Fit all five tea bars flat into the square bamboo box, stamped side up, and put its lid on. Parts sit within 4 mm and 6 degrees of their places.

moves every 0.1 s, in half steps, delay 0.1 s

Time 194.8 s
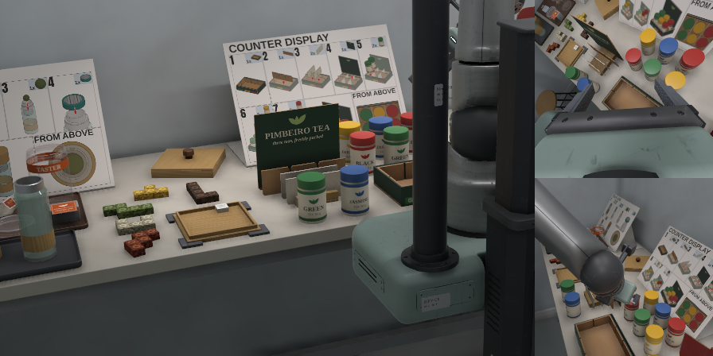C520 R572619699434573518548522585110e587522620

hold
R500492500
R500482500
R484482499500496497500
R459490496499492494477
R427498493499484492500
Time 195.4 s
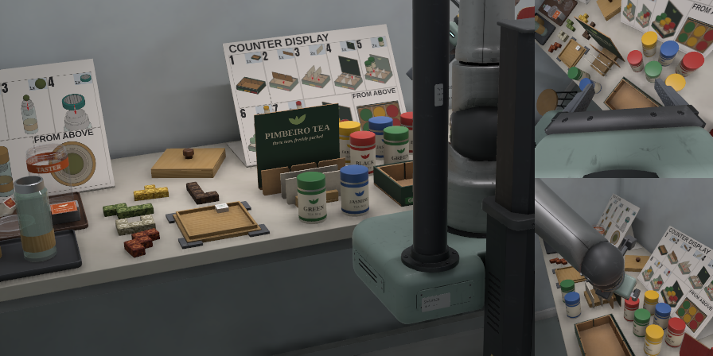C520 R570616699435574517547522586096e586522618

R396500488498478486476
R379500488499474484500
R372500488500472483477
R372500488501472484500
R370500487503472485500
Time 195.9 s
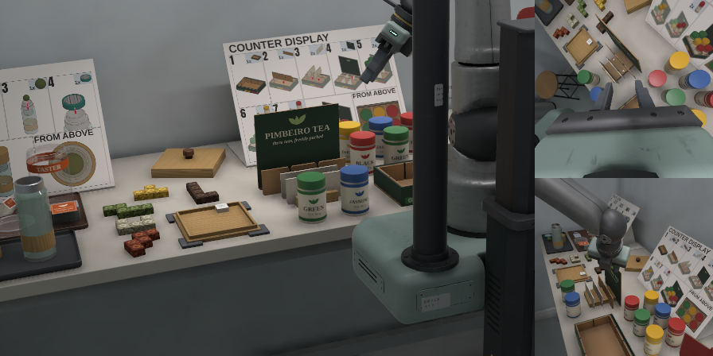C520 R540616696444583502529518594040e581521617

R371500485504472483500
R370500487504470483500
R370498487506470485500
R370500487508470486500
R373514487509472484500
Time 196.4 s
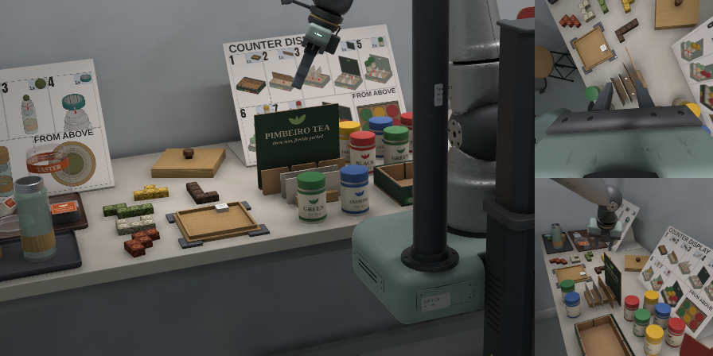C520 R504616692458591492504511599040e572524626

R372536488510472485500
R376568489511472488500
R388598490510472490500
R406616491509478491500
R427622493507484493500
